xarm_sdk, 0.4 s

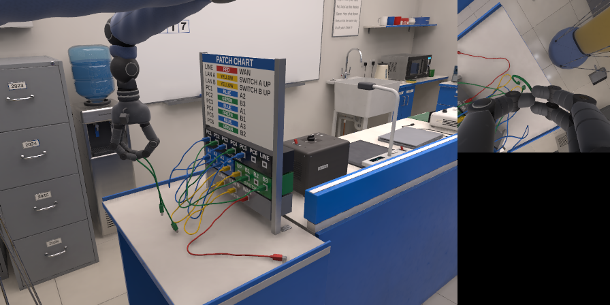R 521 -109 1104, 1 0 -100, -78 62 -1, 0, tips 0 -9 159, 15 6 160, -15 5 160. Base. Camera 182 -1051 1464, 55 76 -34, 80 -59 -2
arm.set_servo_cartesian([521.2, -108.7, 1104.1, -179.7, 0.2, -128.3])
arm.set_gripper_position(0)
arm.move_thumb(0.0, -9.3, 159.0)
arm.move_index(15.2, 5.5, 160.3)
arm.move_middle(-15.2, 5.4, 160.5)
base.move(0.0, 0.0, 0.0)

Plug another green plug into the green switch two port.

arm.set_servo_cartesian([505.6, -52.7, 1143.5, -179.9, -0.1, -123.7])
arm.move_thumb(0.0, 2.6, 151.1)
arm.move_index(15.2, -4.4, 154.4)
arm.move_middle(-15.2, -4.6, 154.5)
